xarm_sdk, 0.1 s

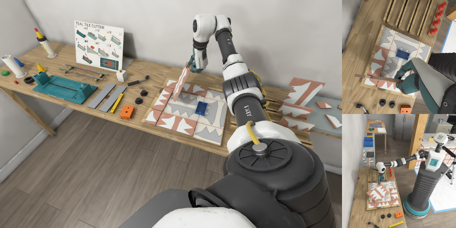R 518 -580 248, 65 10 -75, -72 -22 -66, 4, tips 7 36 124, 21 52 124, 9 59 127, -10 43 56, -22 42 51. Base. Head -40 50. Camera 53 -57 706, 49 -41 -77, -64 -77 0
arm.set_servo_cartesian([518.3, -580.0, 248.1, -138.7, -3.9, -76.7])
arm.set_gripper_position(36)
arm.move_thumb(7.4, 36.4, 123.5)
arm.move_index(20.9, 52.1, 124.4)
arm.move_middle(8.6, 58.7, 126.9)
arm.move_ring(-10.2, 42.7, 55.6)
arm.move_little(-22.0, 41.5, 51.1)
base.move(0.0, 0.0, 0.0)
head.move(-40.0, 49.9)

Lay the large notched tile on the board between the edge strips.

arm.set_servo_cartesian([502.4, -571.4, 238.5, -136.3, -4.6, -76.9])
arm.set_gripper_position(0)
arm.move_thumb(19.4, 69.4, 107.5)
arm.move_index(19.9, 41.1, 119.4)
arm.move_middle(5.6, 42.4, 119.6)
arm.move_ring(-10.4, 43.0, 55.3)
arm.move_little(-21.4, 41.1, 51.5)
base.move(0.0, -0.1, 0.0)
